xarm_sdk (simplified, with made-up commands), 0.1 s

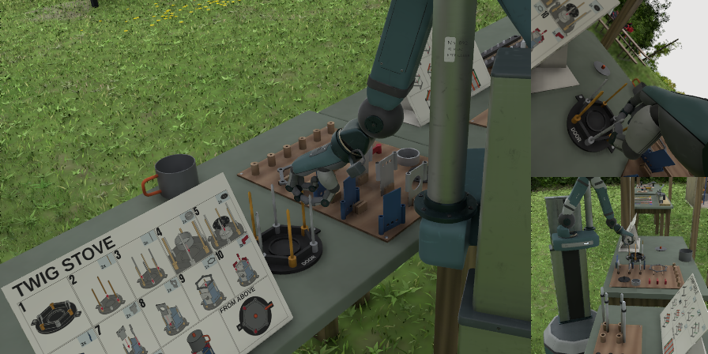R 74 439 105, 1 11 -99, 7 99 11, 0, tips 18 36 106, 19 53 108, 7 44 66. Base. Camera -865 66 737, 78 38 -49, 39 -92 -10
arm.set_servo_cartesian([74.0, 439.0, 104.6, 173.8, -0.1, 176.1])
arm.set_gripper_position(0)
arm.move_thumb(17.6, 36.5, 105.8)
arm.move_index(19.1, 53.0, 107.8)
arm.move_middle(6.6, 43.6, 65.5)
base.move(0.0, 0.0, 0.0)

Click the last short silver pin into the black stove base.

arm.set_servo_cartesian([74.0, 439.2, 102.5, 173.8, -0.1, 176.2])
arm.move_thumb(18.3, 39.9, 105.2)
arm.move_index(20.0, 50.5, 106.9)
arm.move_middle(6.5, 43.7, 66.3)
base.move(0.1, 0.0, 0.0)
